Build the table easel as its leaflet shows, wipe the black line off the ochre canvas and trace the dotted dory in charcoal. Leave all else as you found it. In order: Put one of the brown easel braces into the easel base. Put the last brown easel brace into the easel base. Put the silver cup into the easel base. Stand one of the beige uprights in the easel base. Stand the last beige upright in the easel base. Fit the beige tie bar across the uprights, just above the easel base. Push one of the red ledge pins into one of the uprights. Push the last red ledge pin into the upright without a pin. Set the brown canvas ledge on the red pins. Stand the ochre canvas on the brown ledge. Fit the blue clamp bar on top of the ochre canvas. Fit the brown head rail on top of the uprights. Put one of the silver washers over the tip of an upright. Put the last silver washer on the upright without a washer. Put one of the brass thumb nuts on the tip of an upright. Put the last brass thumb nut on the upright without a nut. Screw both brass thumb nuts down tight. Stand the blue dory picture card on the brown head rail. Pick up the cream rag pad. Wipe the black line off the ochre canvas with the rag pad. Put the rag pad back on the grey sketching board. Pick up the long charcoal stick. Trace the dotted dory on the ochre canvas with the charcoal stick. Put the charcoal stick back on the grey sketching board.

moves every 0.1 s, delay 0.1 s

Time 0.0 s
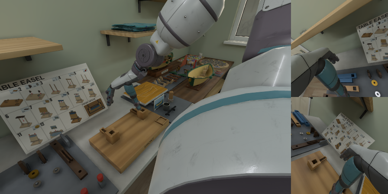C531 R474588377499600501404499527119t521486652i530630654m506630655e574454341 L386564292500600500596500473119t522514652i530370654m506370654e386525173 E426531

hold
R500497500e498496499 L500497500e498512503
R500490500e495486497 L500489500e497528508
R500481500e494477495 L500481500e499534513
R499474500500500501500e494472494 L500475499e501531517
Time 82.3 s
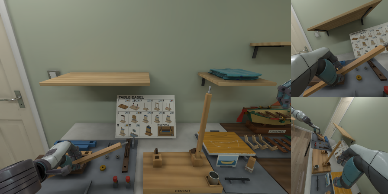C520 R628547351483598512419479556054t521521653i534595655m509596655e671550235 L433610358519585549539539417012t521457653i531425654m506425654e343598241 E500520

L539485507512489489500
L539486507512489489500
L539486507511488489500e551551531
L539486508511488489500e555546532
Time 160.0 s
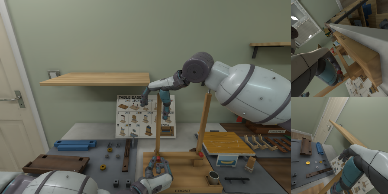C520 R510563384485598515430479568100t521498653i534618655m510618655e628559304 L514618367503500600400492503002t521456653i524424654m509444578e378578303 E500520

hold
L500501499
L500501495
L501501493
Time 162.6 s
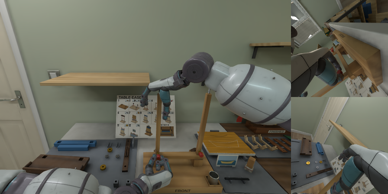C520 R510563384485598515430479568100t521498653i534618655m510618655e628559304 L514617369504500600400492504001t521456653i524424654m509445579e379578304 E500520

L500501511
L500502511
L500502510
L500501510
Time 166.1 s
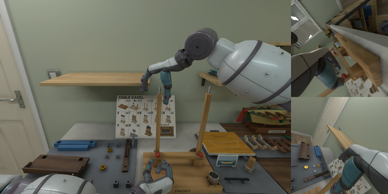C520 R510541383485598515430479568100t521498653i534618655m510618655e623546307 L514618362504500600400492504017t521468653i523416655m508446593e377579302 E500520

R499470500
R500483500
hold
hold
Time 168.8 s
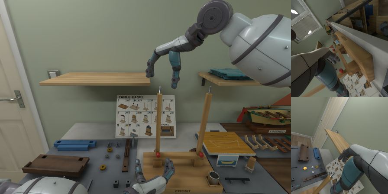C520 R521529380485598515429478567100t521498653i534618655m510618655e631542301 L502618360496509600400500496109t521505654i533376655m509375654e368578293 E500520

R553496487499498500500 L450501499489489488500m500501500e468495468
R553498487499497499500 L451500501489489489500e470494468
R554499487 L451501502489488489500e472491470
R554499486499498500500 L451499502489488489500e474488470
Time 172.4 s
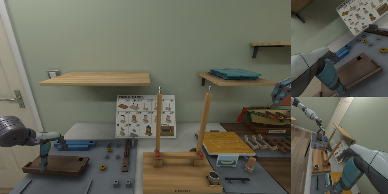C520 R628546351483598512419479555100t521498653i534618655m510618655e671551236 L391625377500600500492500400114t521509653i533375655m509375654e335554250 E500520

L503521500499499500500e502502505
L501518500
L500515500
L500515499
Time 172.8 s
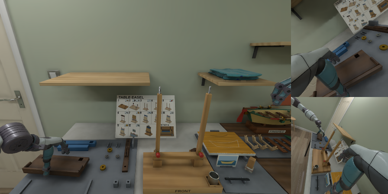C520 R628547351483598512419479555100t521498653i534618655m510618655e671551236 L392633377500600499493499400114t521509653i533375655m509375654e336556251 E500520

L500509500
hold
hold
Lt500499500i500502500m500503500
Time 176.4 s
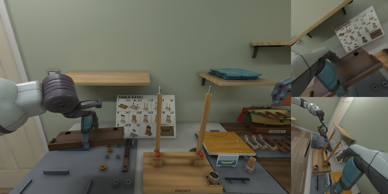C520 R628547351483598511419479555100t521498653i534618655m510618655e671550236 L447582365500600500515500401097t522500654i534383655m509383655e351539279 E500520

L540461490502500500500e523480525
L540461489502501500500e522480523
L538459490503502500500e523478521
L538460490503503501500e523477520
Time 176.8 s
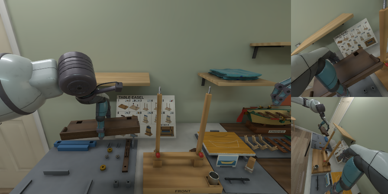C520 R628547351483598511419479555100t521498653i534618655m510618655e671550236 L463567361500600504514504401097t522500654i534383655m509383655e361531289 E500520

L537458490503504501500e523476518
L537457491503504500500e525475517
L537460492503504500500e526475516
L539461494503504500500e530475517
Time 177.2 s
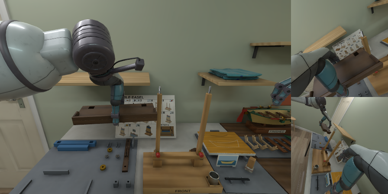C520 R628547351483598511419479555100t521498653i534618655m510618655e671550236 L478550358499600508509508401097t522500654i534383655m509383655e371521297 E500520

L542462497502504500500e534474518
L544465500501503500500e538475519
L546468503500502500500e541476519
L547471506500502500500e544478518
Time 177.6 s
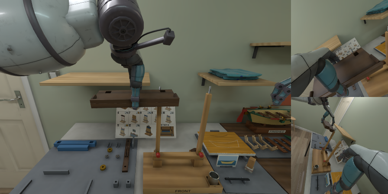C520 R628547352483598511419480555100t521498653i534618655m510618655e671550236 L496536358500600510504510401097t522500654i534383655m509383655e387510305 E500520

L547474509499502500500e546480517
L548475511498501500500e550482517
L549478514497500500500e551485516
L550482516497500500500e552485513
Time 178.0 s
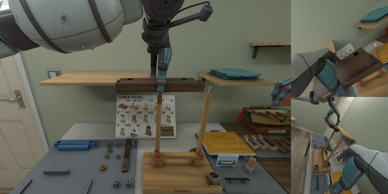C520 R628547351483598511419480555100t521498653i534618655m510618655e671550236 L516526362499600506503506400097t522500654i534383655m509383655e407503312 E500520

L550482517497500500500e552486510
L549483516498500499500e552488508
L544488515498500499500e547491506
L536494513498500500500
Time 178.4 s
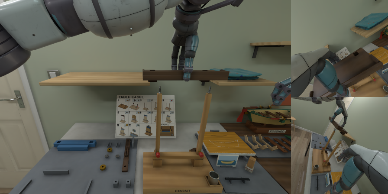C520 R628547351483598511419480555100t521498653i534618655m510618655e670550236 L536520369499600501503501400097t522500654i534383655m509383655e429498316 E500520

L522504508
L509513503
L500511501
L497504500
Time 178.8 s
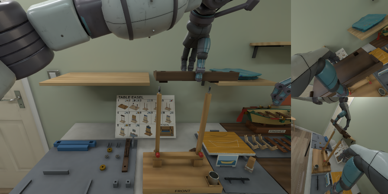C520 R628547351483598511419479555100t521498653i534618655m510618655e671550236 L542523371499600500503500400097t522500654i534383655m509383655e435499317 E500520

Lt501465500i499518501
hold
hold
hold
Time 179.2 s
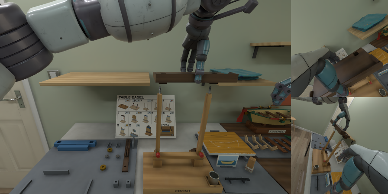C520 R628547351483598512419479555100t521498653i534618655m510618655e671550236 L542523371499600500503500400097t522500654i534383655m509383655e434499317 E500520

L500499500
hold
hold
hold
L498501498
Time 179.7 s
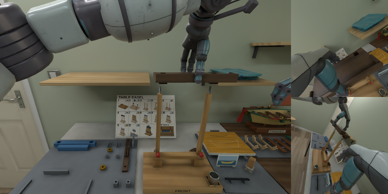C520 R628547351483598512419479555100t521498653i534618655m510618655e671550236 L542523371499600500503500400097t522500654i534383655m509383655e435499317 E500520

L495503497500501499500
L494503496
L494504496
L497508497500501500500
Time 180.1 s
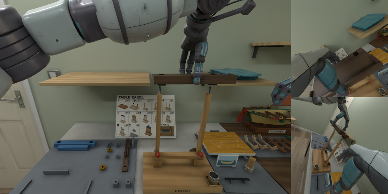C520 R628547351483598512419479555100t521498653i534618655m510618655e671550236 L541525370500600501502501400097t522500654i534383655m509383655e431501318 E500520

L499513499
L500516500
L500516501e497506502
L500513500e497504501
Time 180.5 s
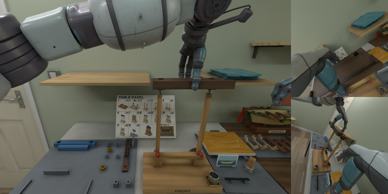C520 R628547351483598512419479555100t521498653i534618655m510618655e671550236 L540531369500600501501501400097t522500654i534383655m509383655e430504319 E500520

L500510500e498503501
L500509499
L500508499
L500505499
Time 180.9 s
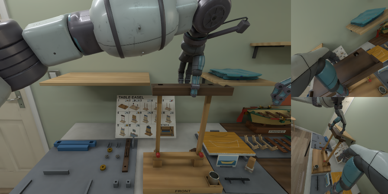C520 R628547352483598512419479555100t521498653i534618655m510618655e671550236 L540535370500600501501501400097t522500654i534383655m509383655e429506319 E500520

L500502500
hold
hold
hold
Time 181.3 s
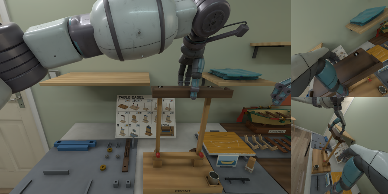C520 R628547351483598512419479555100t521498653i534618655m510618655e671550236 L540537370500600501501501400097t522500654i534383655m509383655e429506320 E500520

R500504502502505499500t500503500i500499500m499497500 L500510500
R500508504503512498500t500506500i500496500m499494500 L500523500
R500511506504516497500t500509500i500492500m500490500 L500535500
R499511507505518497500t500511500i500491500m500489500 L499538500e494518505
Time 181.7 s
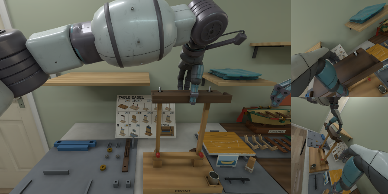C520 R628550353487598517427479565089t521503653i534614655m509612655e672549230 L540545370500600501501501400097t522500654i534383655m509383655e428511321 E500520

R499512507506519497500t500511500i500491500m500489500 L499541500e495519505
R499512507506519497500t500510500i500491500m500489500 L499541500t500465499e496519505
R500512507506519497500t500510500i500491500m500489500 L500541500e497520505
R500512507506519497500t500509500i500490500m500489500 L500541500e496518504
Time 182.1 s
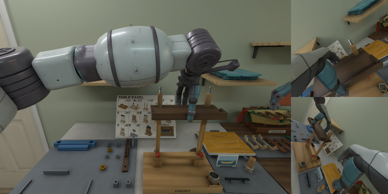C520 R629554357497597526446477581064t521516653i534603655m509599655e673547222 L540562370500600501501501400097t522500654i534383655m509383655e426519323 E500520

R499514507505519497500t500509500i500490500m500494500 L500542500
R499513508506519496500t500507500i500495500m500495500 L500540500
R498516508507519496500t500502500i500494500 L500541500
R497519507508519496500t500498500i500497500m500499500e500500495 L499541500e498521503
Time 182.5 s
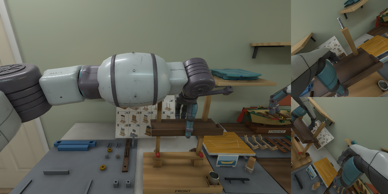C520 R629560361510594532468472591048t521524653i534594655m509591655e673546218 L540580370500600501501500400097t521500654i534383655m509383655e425528325 E500520

R496523505509518496500t500504499i500494499m500497499e499500497 L500541499e499519503
R495526503510517496500t500501500i500498500m500500499e500501495 L500540499e499519503
R494532502512515496500t500503499i500498499m500498499 L500534500e499518502
R493536504514514496500t500500501i500501500m500501500 L500529500e501517502
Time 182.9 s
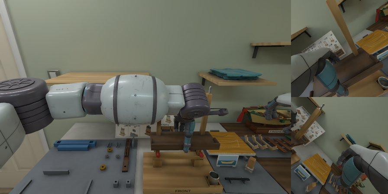C520 R628571363523588541489461591044t521525653i534589655m509590654e673546216 L540596370500600501501501400097t522499654i534382655m509382655e425536326 E500520

R493541510515511498500t500501500 L500521499e500511501
R494547517515508501500 L500517499
R497549526514502505500 L500513500
R499548532513497507500 L500513499
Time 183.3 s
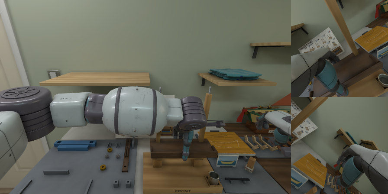C520 R626588370527579555500443582043t521526653i534590655m509590654e673551221 L540604370500600501501501400097t521499654i534382655m509382655e425541327 E500520

R501545535512494508500t500499500 L500508499
R501545535512492509500
R502544535512492509500e495526521
R502543534511493509500e493528524
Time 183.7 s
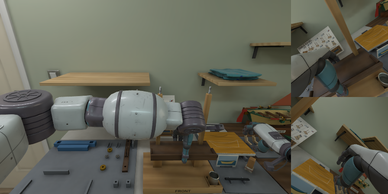C520 R625607386512571570500430571044t521526653i534590655m509590654e671561229 L540606371500600501501501400097t521499654i534382655m509382655e425542327 E500520

R501535529509494507500
R501527521507495505500 Lt501467500m499519499
R501513511504498503500
R500504504
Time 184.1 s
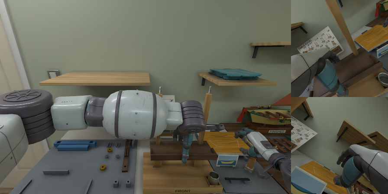C520 R625618395501564576501424564044t521526653i534590655m509590654e669571236 L539606370500600501501501400097t521499654i533382655m509382655e425542326 E500520

hold
R500499500501500500500
hold
hold
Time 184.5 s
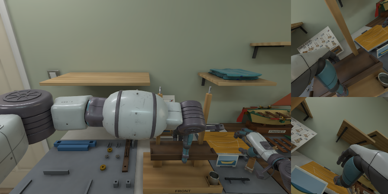C520 R625617395501564577502423564044t521526653i534590655m509590654e669571236 L540606370500600501501501400097t521499654i533382655m509382655e425542327 E500520

hold
R500500500 L501500500500500500500
Lt501475500i499514501m500514499
Lt500491501i500505501m500505500
L501499500t501500500i500499500m500499500
Lt500500501
Lt500500501i500499500m500499500
Lt500500501i500499500
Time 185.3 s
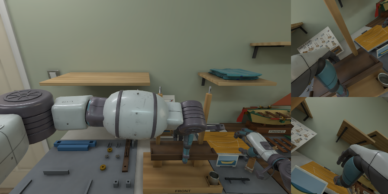C520 R625617395501564577502423564044t521526653i534590655m509590654e669571236 L540606370500600501501501400102t521503654i533380655m509380655e425542327 E500520

L500500500t500501500i500497500m500497500
Lt501505499i500497501m500493500
Lt501507498i500495500m500493500
Lt501507499m500496500
Lt500503499
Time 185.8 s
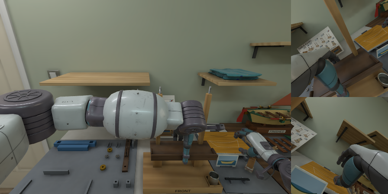C520 R625617395501564577502423564044t521526653i534590655m509590654e669571236 L540606370500600501501501400114t522508653i533375655m509373655e425542327 E500520

Lm500501500
hold
hold
R499512501
R498524502499500500500
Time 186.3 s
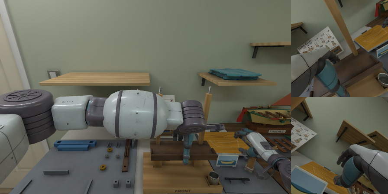C520 R625619395502564577501423564044t521526653i534590655m509590654e668572236 L540606371500600501501501400116t522510653i533374655m509374655e425542327 E500520

R497532503
R498531503499501499500
R497527502
R499521502e496510506
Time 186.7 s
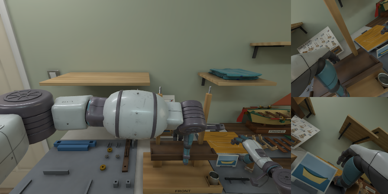C520 R624631396502565576501424565044t521526653i534590655m509590654e666578239 L540606370500600501501501400116t522510653i533374655m509374655e425542327 E500520

R500516504e496508507
R500513506e496508507
R500507510e496507508
R500503512
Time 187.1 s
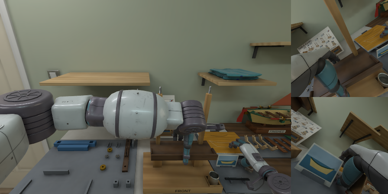C520 R624636399502565576501424565042t522528653i534590655m509590654e665581242 L540605371500600501501501400116t522510653i533374655m509374655e425542327 E500520

R501502515
R501501514501500500500t500500501i500498500m500499500
R501495509504500500500t500500501i500499500
R500489504507500500500t500506499i500496499m500497499
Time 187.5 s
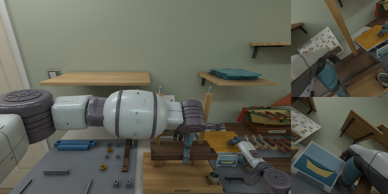C520 R624635403502563577501423563042t521526654i534589655m509590654e663584245 L540605370500600501501501400116t522510653i533374655m509374655e425542327 E500520

R499485501509500500500t501515497i499493499m500494499
R499483500511500500500t502523494i499490498m500491497
R500483500512500499500i499492498m500492498
R500484501512500499500t501512497i499493499m500493499
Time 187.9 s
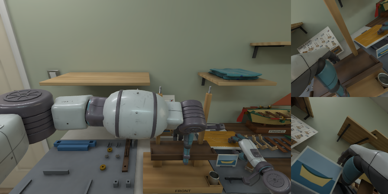C520 R624628404502552586501414552017t523544650i533581653m509581652e663586244 L540605370500600501501501400116t522510653i533374655m509374655e425542327 E500520

R501485502511500500500t500508498i499493498m500494499
R500487502510500500500t500509498i499492499e497504503
R500491501507500500500t501511497i500491498m499493498e498501503
Rt501511497
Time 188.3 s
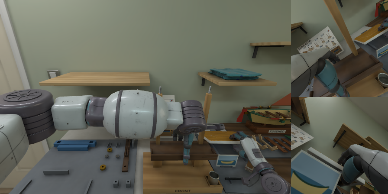C520 R624623405502540592501408540013t523545650i533578653m509579652e661588244 L540606371500600501501501400116t522510653i533374655m509374655e425542327 E500520

Rt500509498i500493499m500494499
Rt501510498
Rt501513496i499492498m500494498
Rt501515495i499490497m499492497
Rt501516495m499491497
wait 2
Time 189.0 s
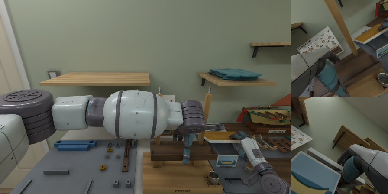C520 R624623405502539592501408539012t523544651i534577654m509577653e662588245 L540606371500600501501501400116t522510653i533374655m509374655e425542327 E500520

hold
R500489499 L500489500
R500478496 L500477499e500486499
R500470493 L499466496497500499500e498481498
R500470490501500500500 L497464492494500500500t500496501i500501500m500501500e498482498
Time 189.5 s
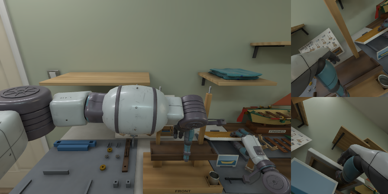C520 R623616403502540592501408540012t522545651i534577654m509578654e663584242 L540598370501600500501500400116t522510653i533374655m509374655e425537326 E500520

R499471486503500500500 L496459488488500500500t500492501i500505500m500505500e497480497
R498477481505500500500 L495458483484500500500t500489501i500508500m500508500
R497480470509500500500 L495453481482500500500t500489500i500510500m500510500
R493489457512499500500 L494458479480500500500t499490500i500510500m500511500
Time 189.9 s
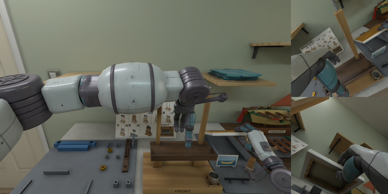C520 R623606395503534594501406534012t522545651i534577654m509578654e667578236 L538581363501598480501480402097t522499654i533382655m509381655e424531325 E500520

R492490449515499500500 L495455479480500500500t499491500i500510500m500511500e504485498
R491492445517499500500 L495455479480500500500t500490500i500510500m500511500e505485498
R491495444518500500500 L495455479480500500500t500490500i500510500m500511500e507484498
R491494445518500500500 L495455480480500500500t500492500i500511500m500511500e506478496
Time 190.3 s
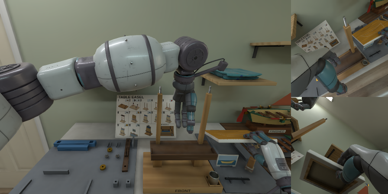C520 R619601373502513599500401513012t522545651i534577654m509578654e670572227 L536562353502589454501454411072t521487654i533395655m509395655e425524324 E500520

R491495446518499500500 L495457480481501501500t500492500i500511500m500511500e505462491
R491495446518499500500t503515495i498490497m500490495 L495459480482501501500t500492500i500511500m500512500e504460489
R490495446518499500500 L496464483484500500500t500492500i500511500m500512500e504466490
R488495446518500500500 L497475488488500500500t500491500i500506500m500505500e503476492
